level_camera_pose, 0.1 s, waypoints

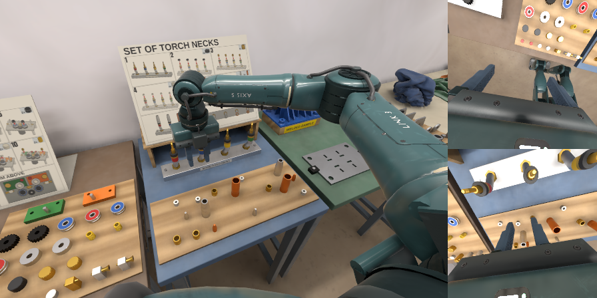R -71 386 401, 0 100 0, 92 0 39, 35. L -448 248 28, 0 100 0, 91 0 41, 110. Base. Head -24 41. Camera 1315, 0 65 76, 100 0 0
R482596350500600500592500539035 L388562257500600500591500541110 B500500500 E500500

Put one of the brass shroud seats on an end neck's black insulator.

R482598338500600500592500538035 B500499500 E502500
